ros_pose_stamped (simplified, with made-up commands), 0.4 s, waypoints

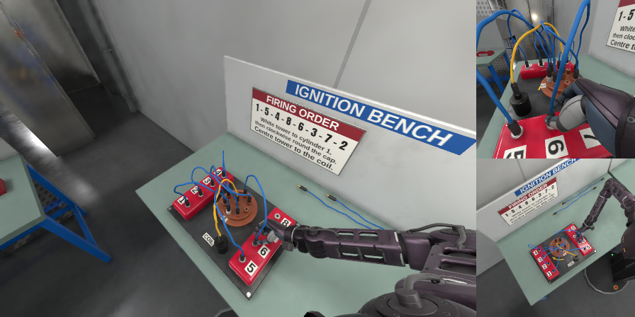R 352 -138 932, -4 66 -75, 100 6 0, 8, tips 13 25 104, 13 54 105, 6 37 62, -8 34 55, -18 33 50. Base. Camera 129 -21 1569, 68 -15 -72, -22 -98 0
pose: {position: {x: 0.3520, y: -0.1382, z: 0.9321}, orientation: {x: -0.640, y: -0.681, z: -0.244, w: 0.258}}
gripper: {position: 0.0080}
thumb: {thumb_x: 0.0126, thumb_y: 0.0245, thumb_z: 0.1042}
index: {index_x: 0.0128, index_y: 0.0536, index_z: 0.1049}
middle: {middle_x: 0.0057, middle_y: 0.0366, middle_z: 0.0620}
ring: {ring_x: -0.0080, ring_y: 0.0337, ring_z: 0.0550}
little: {little_x: -0.0181, little_y: 0.0327, little_z: 0.0500}
base: {forward: 0.0000, left: 0.0000, turn_left: 0.000}

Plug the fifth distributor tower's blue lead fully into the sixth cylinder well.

pose: {position: {x: 0.3497, y: -0.1387, z: 0.9326}, orientation: {x: -0.640, y: -0.681, z: -0.244, w: 0.258}}
gripper: {position: 0.0023}
thumb: {thumb_x: 0.0126, thumb_y: 0.0285, thumb_z: 0.1042}
index: {index_x: 0.0128, index_y: 0.0506, index_z: 0.1049}
middle: {middle_x: 0.0056, middle_y: 0.0360, middle_z: 0.0615}
ring: {ring_x: -0.0081, ring_y: 0.0340, ring_z: 0.0551}
little: {little_x: -0.0179, little_y: 0.0327, little_z: 0.0493}
base: {forward: 0.0001, left: -0.0002, turn_left: 0.000}
